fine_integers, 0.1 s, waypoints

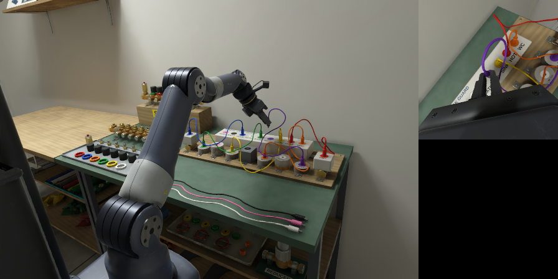R 766 -33 1004, 47 -36 -81, -62 -78 -1, 12. Base. Camera -235 -432 1362, 77 53 -37, 54 -84 -8
76553,-3280,100365,26515,-9285,8730,1155,0,0,0

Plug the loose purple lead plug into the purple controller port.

77298,-3620,98184,26661,-9369,8455,15,17,-22,6
